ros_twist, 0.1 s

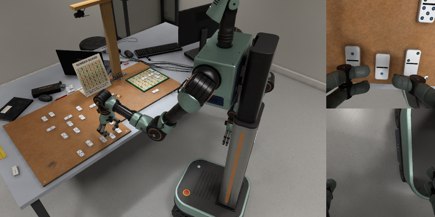R 3 -309 447, 0 0 -100, 9 100 0, 126, tips 0 -75 146, 12 74 147, -12 74 147. L 551 267 788, 0 0 -100, -34 -94 0, 27, tips 0 23 130, 12 -21 131, -12 -21 131. Base. Camera -184 1029 1793, 36 -68 -64, -89 -45 -3

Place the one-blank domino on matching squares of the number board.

right_twist: {linear: {x: 0.000, y: 0.000, z: 0.000}, angular: {x: 0.00, y: 0.00, z: 0.00}}
right_gripper: {position: 0.126}
right_thumb: {thumb_x: 0.000, thumb_y: 0.000, thumb_z: 0.000}
right_index: {index_x: 0.000, index_y: 0.000, index_z: 0.000}
right_middle: {middle_x: 0.000, middle_y: 0.000, middle_z: 0.000}
left_twist: {linear: {x: -0.008, y: -0.004, z: -0.100}, angular: {x: 0.00, y: 0.01, z: -0.09}}
left_gripper: {position: 0.028}
left_thumb: {thumb_x: 0.000, thumb_y: 0.000, thumb_z: 0.000}
left_index: {index_x: 0.000, index_y: 0.000, index_z: 0.000}
left_middle: {middle_x: 0.000, middle_y: 0.000, middle_z: 0.000}
cmd_vel: {linear: {x: 0.000, y: 0.000}, angular: {z: 0.00}}
